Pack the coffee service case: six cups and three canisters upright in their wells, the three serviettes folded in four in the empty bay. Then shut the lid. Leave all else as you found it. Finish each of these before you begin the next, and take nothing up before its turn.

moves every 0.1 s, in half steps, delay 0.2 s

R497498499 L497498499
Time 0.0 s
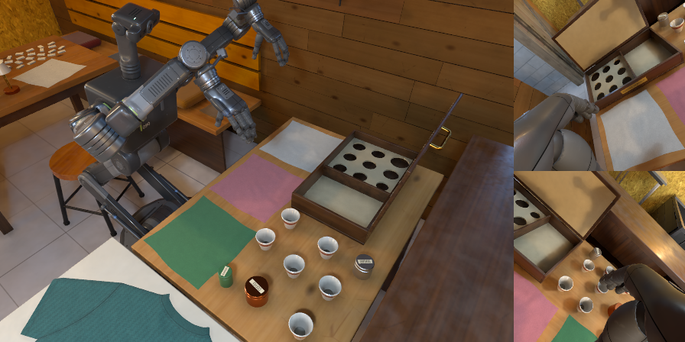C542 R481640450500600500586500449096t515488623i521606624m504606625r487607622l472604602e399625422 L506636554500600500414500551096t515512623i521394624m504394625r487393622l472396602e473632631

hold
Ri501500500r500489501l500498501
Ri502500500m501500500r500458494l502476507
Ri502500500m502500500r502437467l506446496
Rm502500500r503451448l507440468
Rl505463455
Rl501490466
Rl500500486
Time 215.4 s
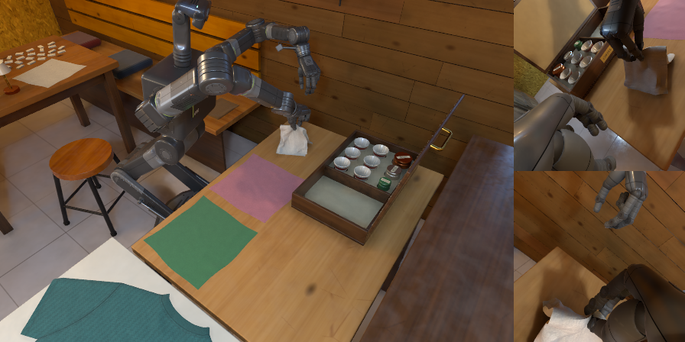C542 R533698539511598516557481580000t515535624i526547625m506548625r490543556l478542551e466610472 L546686588499600500458500591035t515478625i524428626m507428625r490460566l479461560e494653672

R497468486509520496500
R497478488500526500500
R497480488497528504500
R496482487497530504500e484468517
R497484484497530504500e485470519
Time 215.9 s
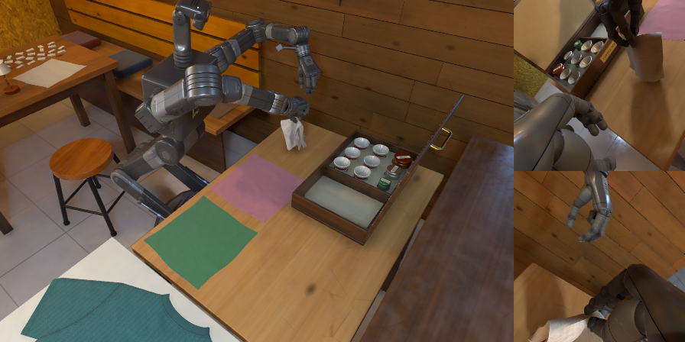C542 R533689536521595524565468569000t515536624i526547625m506548626r490543556l478542551e460611461 L546686588500600500458500591035t515478625i524428626m507428625r490460566l479461560e494653673

R497484484495530504500e486474518
R497488484495528504500e487478520
R497488486497526504500e489482514
R498490487497522504500e493488508
R499488489497520504500e497494504
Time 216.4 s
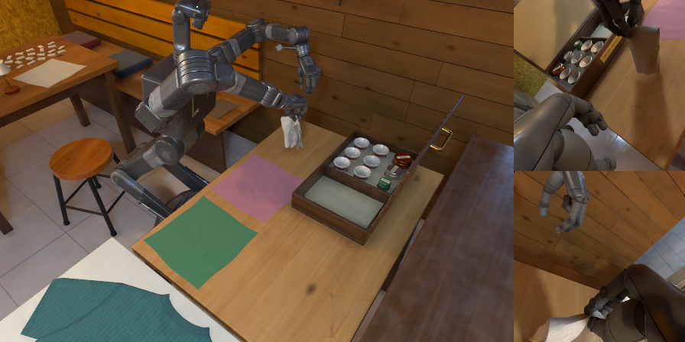C542 R533685532523596515583473549000t515536624i526547625m506548626r490543556l478542551e455603465 L546686588499600500458500591035t515478625i524428626m507428625r490460566l479461560e494653672

R496492491497516504500
R496494491498512501500
R497494493498510501500e501504497
Re504506494
hold
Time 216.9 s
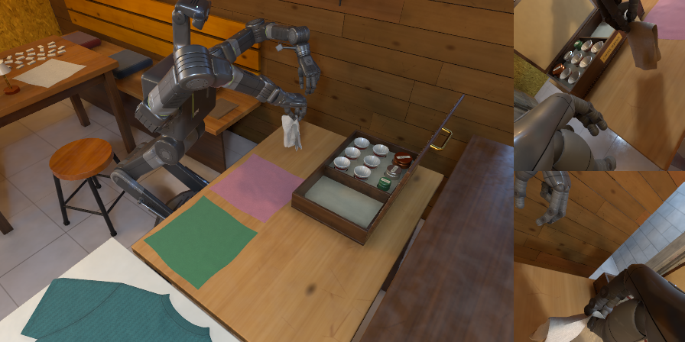C542 R533683530523597510590475536000t515536624i526547625m506548626r490543556l478542551e454602465 L546686588500600500458500591035t515478625i524428626m507428625r490460566l479461560e494653672

hold
hold
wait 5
R499498498500502500500
R499494494500504500500
R501488488500506500500e496504491
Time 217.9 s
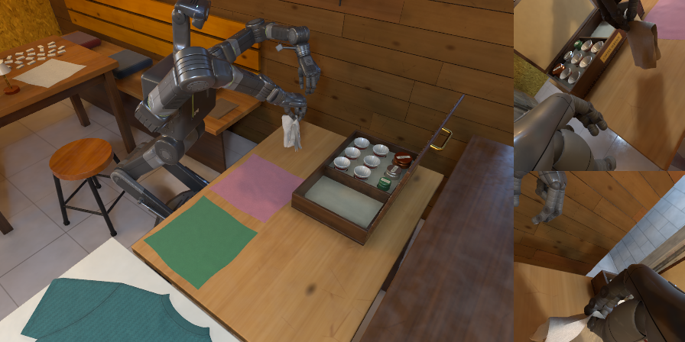C542 R533683529522597509591476535000t515536624i526547625m506548626r490543556l478542551e455603465 L546686588499600500458500591035t515478625i524428626m507428625r490460566l479461560e494653673

R502482481500510500500e494508483
R503480474502514499500
R506474471501516497500e489500486
R508470465499520498500e489502483
R511466459500524500500
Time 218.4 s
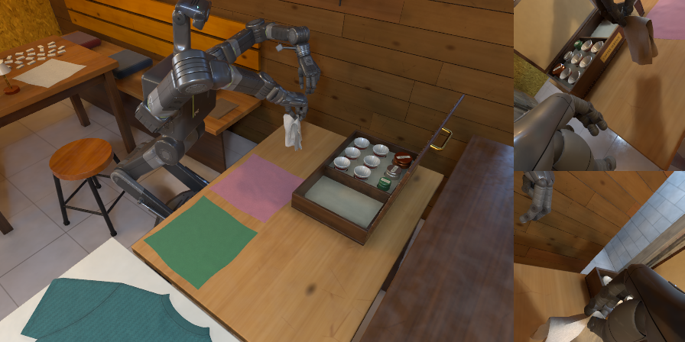C542 R534680525523597507593476527000t515536624i526547625m506548626r490543556l478542551e452603461 L546686588500600500458500591035t515478625i524428626m507428625r490460566l479461560e494653673

R516464450500526500500e486500485
R521464439500526500500e488508479
R525466432500526500500e490508480
R528472433499526498500
R528478435499526498500
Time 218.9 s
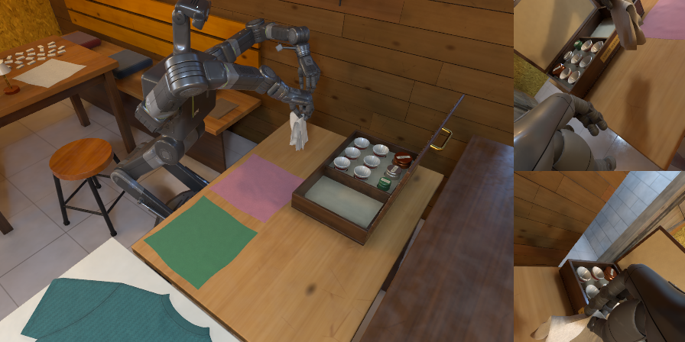C542 R538673515524597503596475509000t515536624i526547625m506548626r490543556l478542551e450604458 L546686588499600500458500591035t515478625i524428626m507428625r490460566l479461560e494653673

R532486433500526500500
R536490427500524500500
R539494425500522500500e513524485
R539494425499520498500e515530481
R539496425500520500500
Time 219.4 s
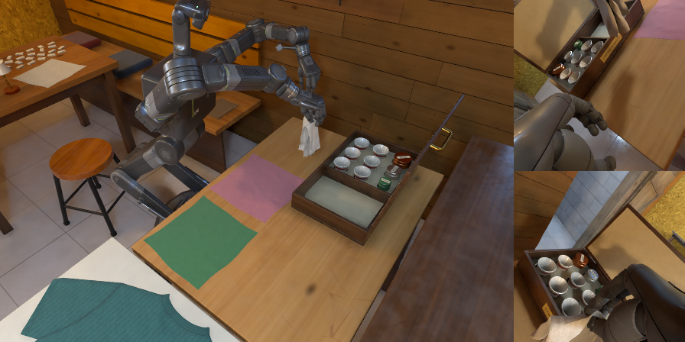C542 R546668498524597497596475488000t515536624i526547625m506548626r490543556l478542551e449605456 L546686588500600500458500591035t515478625i524428626m507428625r490460566l479461560e494653673

R539494425500520500500
R539494425500522500500
R538496428499522498500
R537496426499520498500
R537496426499520498500
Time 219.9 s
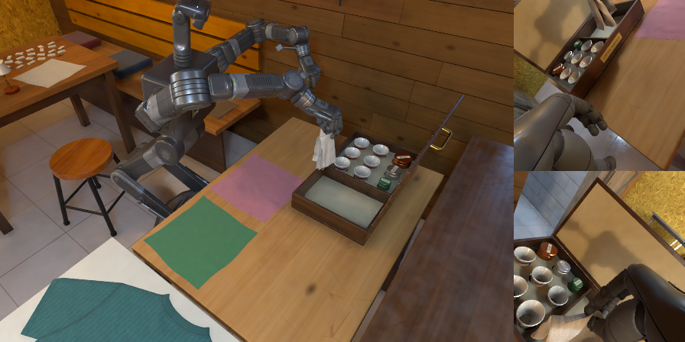C542 R558667477523597493592476469000t515536624i526547625m506548626r490543556l478542551e454612453 L546686588500600500458500591035t515478625i524428626m507428625r490460566l479461560e494653673

R539494425499520498500
R540494427500520500500e536536505
R540494427500520500500e536540505
R537496429500520500500
R534498437499522498500
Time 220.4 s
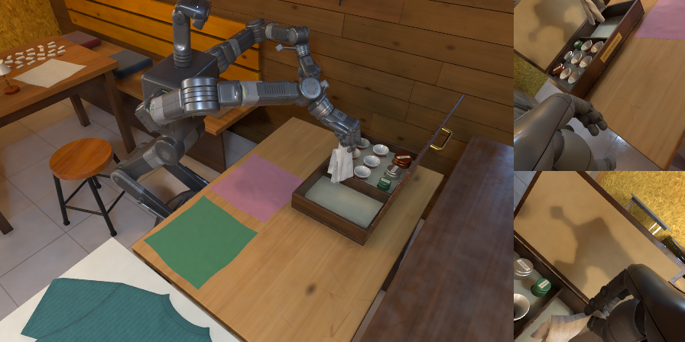C542 R568667460522597489586475455000t515536624i526547625m506548626r490543556l478542551e459617454 L546686588500600500458500591035t515478625i524428626m507428625r490460566l479461560e494653673

R528502444497522499500
R525512455497514499500
R523522460499508498500
R518534469
R514538478
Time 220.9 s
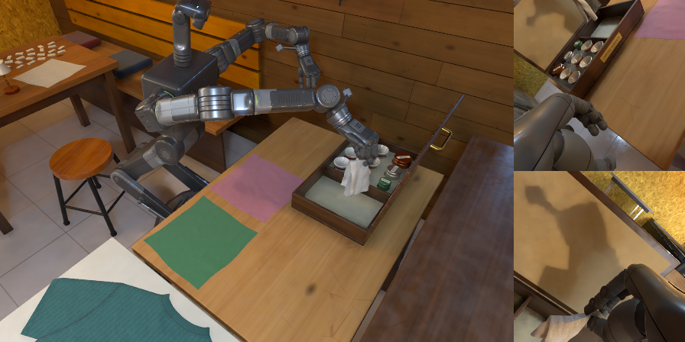C542 R577668444519597485577475441000t515536624i526547625m506548626r490543556l478542551e469627458 L546686588500600500458500591035t515478625i524428626m507428625r490460566l479461560e494653673

R508538485
R506534490
R504530494
R502526495
R500520496
